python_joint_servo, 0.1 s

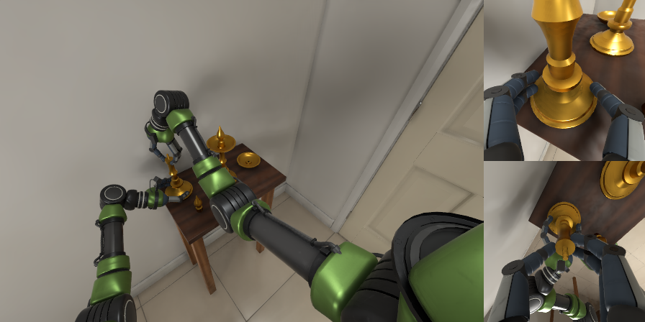R joints -17 58 68 25 -94 148, 727 24 985, -1 -1 -100, -53 -85 1, 21, tips 0 -20 144, 12 18 146, -12 18 146. L joints 0 30 74 66 -98 24, 720 28 830, 59 -66 -46, -78 -62 -11, 79, tips 0 49 145, 12 -46 147, -12 -49 146. Torso joints 466. Base. Camera 113 -29 1478, 69 -26 -67, -36 -93 0
right.servo_j([-0.297, 1.009, 1.191, 0.430, -1.638, 2.585])
right.gripper.move(0.021)
right.move_thumb(0.000, -0.020, 0.144)
right.move_index(0.012, 0.018, 0.146)
right.move_middle(-0.012, 0.018, 0.146)
left.servo_j([-0.004, 0.517, 1.286, 1.150, -1.710, 0.424])
left.gripper.move(0.079)
left.move_thumb(0.000, 0.049, 0.145)
left.move_index(0.012, -0.046, 0.147)
left.move_middle(-0.012, -0.049, 0.146)
torso.move(0.466)
base.move(0.000, 0.000, 0.000)

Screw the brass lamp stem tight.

right.servo_j([-0.337, 0.970, 1.275, 0.166, -1.562, 2.937])
right.gripper.move(0.006)
right.move_thumb(0.000, -0.009, 0.141)
right.move_index(0.012, 0.010, 0.144)
right.move_middle(-0.012, 0.010, 0.144)
left.servo_j([-0.004, 0.515, 1.281, 1.145, -1.708, 0.422])
left.move_thumb(0.000, 0.049, 0.146)
left.move_middle(-0.012, -0.047, 0.147)
